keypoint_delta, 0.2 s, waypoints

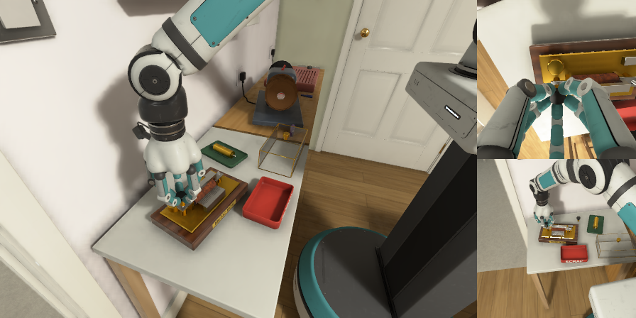R -119 345 344, 0 100 0, 100 0 -1, 19, tips 0 -17 147, 17 -6 146, 12 15 146, -9 14 147, -15 -5 146. Camera 443, 1 59 81, 100 -2 0

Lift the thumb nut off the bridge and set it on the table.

R500501500514499500485499501t500507497i491502496m495492496r506492495l508502496
